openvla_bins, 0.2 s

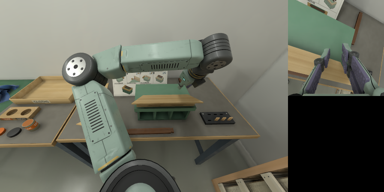R 199 -55 500, 7 23 97, 91 -42 4, 28. Base. Camera 1351, 0 -72 -69

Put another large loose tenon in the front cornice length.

164 135 125 149 127 139 59 128 128 128
